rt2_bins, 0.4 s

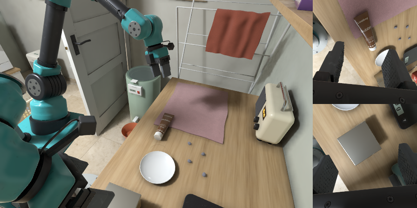R 535 -216 224, 40 37 -84, 85 -49 19, 94. L 571 288 206, 32 -20 -92, 72 -58 38, 60. Camera 690 -333 540, -17 76 -62, 97 23 1

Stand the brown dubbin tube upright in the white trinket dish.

0 128 128 128 128 128 128 0 145 91 90 102 171 158 92
